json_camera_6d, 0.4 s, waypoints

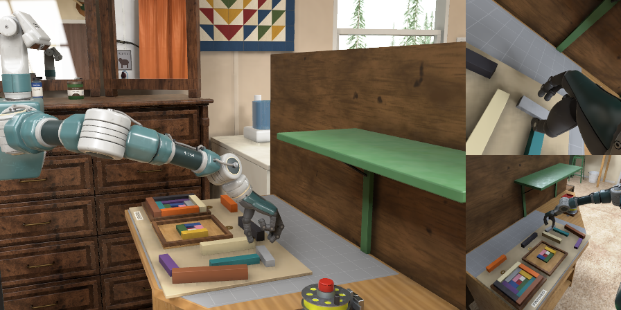R 76 220 1265, 0 98 19, 98 -4 21, 40, tips 15 18 124, 24 74 125, 6 74 125, -10 40 66, -21 39 60. Base. Camera 517, -1 -98 -19
{"arm": {"position": [0.076, 0.220, 1.265], "rotation": [-0.211, -0.188, 0.959, 0.978, -0.041, 0.207], "gripper": 0.040, "thumb": [0.015, 0.018, 0.124], "index": [0.024, 0.074, 0.125], "middle": [0.006, 0.074, 0.125], "ring": [-0.010, 0.040, 0.066], "little": [-0.021, 0.039, 0.060]}, "base": [0.000, 0.000, 0.000]}

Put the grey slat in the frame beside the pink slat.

{"arm": {"position": [0.081, 0.222, 1.261], "rotation": [-0.209, -0.186, 0.960, 0.978, -0.043, 0.205], "gripper": 0.038, "thumb": [0.015, 0.020, 0.124], "index": [0.024, 0.073, 0.125], "middle": [0.006, 0.073, 0.125], "ring": [-0.010, 0.040, 0.066], "little": [-0.021, 0.039, 0.060]}, "base": [-0.001, 0.000, 0.000]}
